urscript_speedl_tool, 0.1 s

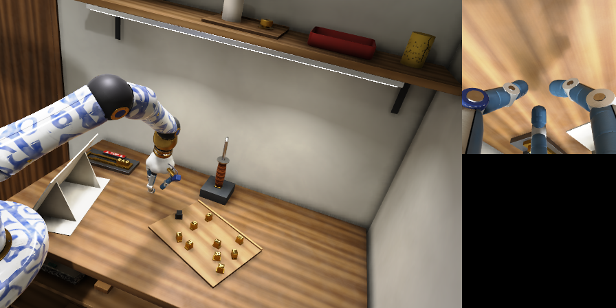R -141 732 977, -12 98 13, -96 -8 -25, 29, tips 0 -23 147, 19 11 147, -19 11 147. Base. Camera 801, 8 50 86, 99 -17 0

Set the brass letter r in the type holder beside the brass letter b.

speedl(in_tool([0.223, -0.146, -0.061, 0.00, -0.22, 0.73]), a=5)
rq_move(203)
set_thumb([0.000, 0.000, 0.000])
set_index([0.000, 0.000, 0.000])
set_middle([0.000, 0.000, 0.000])
set_base([0.000, 0.000, 0.00])
